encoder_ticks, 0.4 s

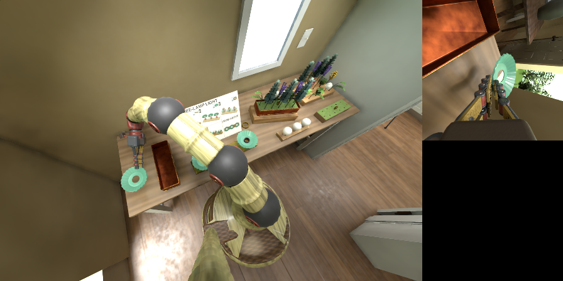R joints -41 45 21 67 40 81 128, 375 532 129, -72 22 -66, -63 18 76, 4. Torso joints 244. Base. Camera 42 185 896, 46 -11 -88, -21 -98 1
1585,2563,2284,2807,2508,2971,3502,4,244,0,0,2048

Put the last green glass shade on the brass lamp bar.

1672,2363,2354,3018,2595,2864,3508,0,244,0,0,2048
